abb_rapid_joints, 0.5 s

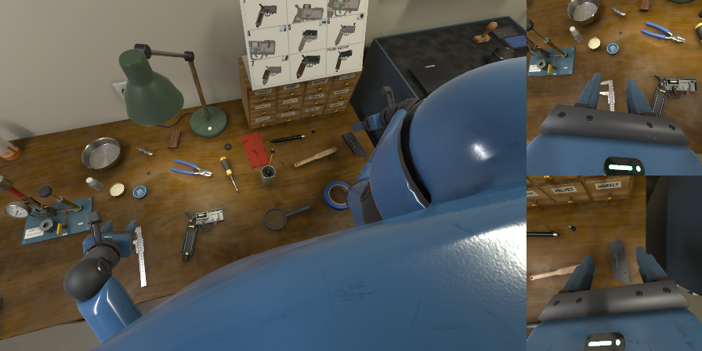R joints 62 21 79 26 -83 125, 419 -659 135, 51 -6 -86, -12 -99 -1, 75. L joints 9 -23 135 11 -69 143, 435 228 206, 69 -8 -72, -37 -89 -26, 47. Torso joints 727. Base. Head -29 63. Camera 86 -31 872, 40 -22 -89, -48 -88 0
T_ROB_R: MoveAbsJ [62.5,21.4,78.9,25.7,-82.6,125.2], vmax, fine, tool0;
T_ROB_R: g_MoveTo 75.4;
T_ROB_L: MoveAbsJ [8.6,-22.8,134.6,11.5,-69.0,143.1], vmax, fine, tool0;
T_ROB_L: g_MoveTo 46.6;
Set_torso [726.7];
Set_base [0.0,0.0,0.0];
Set_head [-28.9,62.9];

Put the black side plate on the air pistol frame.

T_ROB_R: MoveAbsJ [62.3,22.4,61.4,27.6,-67.5,117.7], vmax, fine, tool0;
Set_base [0.0,-0.1,0.0];
